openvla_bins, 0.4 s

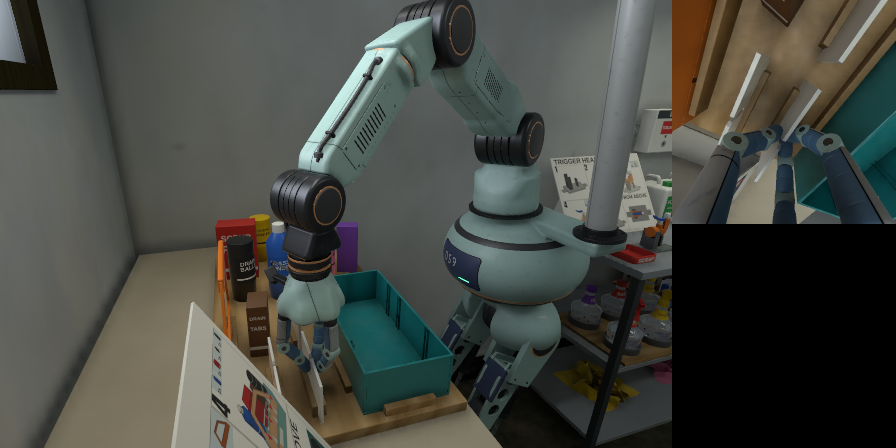R -35 207 562, 0 95 33, 96 -10 26, 0, tips 0 -10 147, 6 5 146, -5 5 146. Base. Camera 455, 0 -94 -33

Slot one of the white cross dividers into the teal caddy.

128 103 119 128 135 130 10 128 128 128 128 128 128 128 128 128 128 128 128
